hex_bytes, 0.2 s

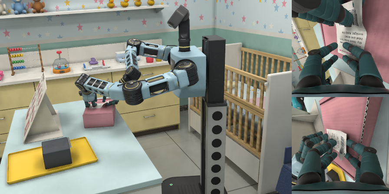R -252 555 1588, -72 69 -1, 69 72 1, 21, tips 18 -16 131, 19 21 131, -19 16 132, -19 -16 131. L -337 560 1594, 1 74 67, -1 67 -74, 10, tips 20 13 131, 19 -14 131, -19 -14 131, -19 13 131. Base. Camera 1481, -2 32 95, 100 5 0

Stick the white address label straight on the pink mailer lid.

8ED8237277D075B76FDB68008008008007E4802800800800800800800800800800800800800D2080080080080080080080080080080081780B800800800
